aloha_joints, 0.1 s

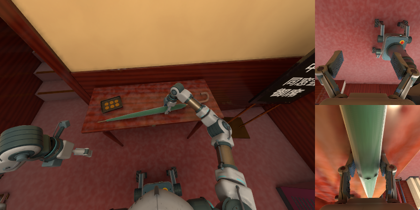R joints 87 26 -62 75 81 -95 -52, 626 -110 757, -3 26 -97, -99 -11 0, 46. L joints 123 78 -68 133 -58 115 -116, 318 323 957, 0 0 -100, 0 -100 0, 96. Torso joints 165. Base. Head -6 56. Camera 217 -5 1446, 55 -6 -83, -10 -100 0
[2.143, 1.355, -1.187, 2.325, -1.014, 2.003, -2.033, 1.00, 1.512, 0.448, -1.082, 1.310, 1.410, -1.657, -0.901, 0.48, 0.165, 0.000, 0.000, 0.000, -0.098, 0.980]

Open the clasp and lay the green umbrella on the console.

[2.144, 1.355, -1.186, 2.326, -1.013, 2.004, -2.032, 1.00, 1.512, 0.450, -1.081, 1.317, 1.409, -1.657, -0.898, 0.76, 0.165, 0.000, 0.000, 0.000, -0.099, 0.980]
